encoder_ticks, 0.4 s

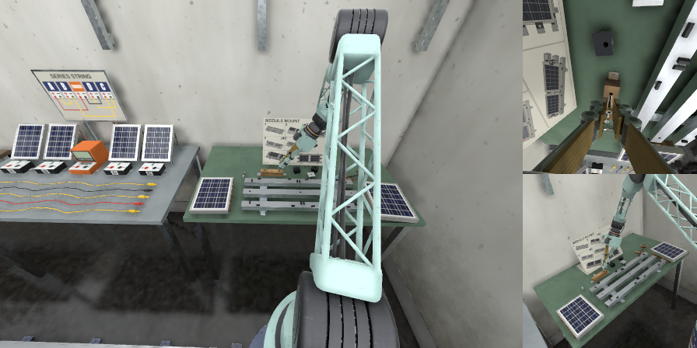R joints 52 53 92 44 51 -134, 675 -532 909, 36 41 -84, -75 66 0, 12. Torso joints 166. Base. Camera 45 156 1605, 59 -49 -64, -64 -77 0
2640,2646,3100,2544,2627,526,12,166,0,0,2048

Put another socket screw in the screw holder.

2641,2654,3100,2549,2623,519,9,166,0,0,2048
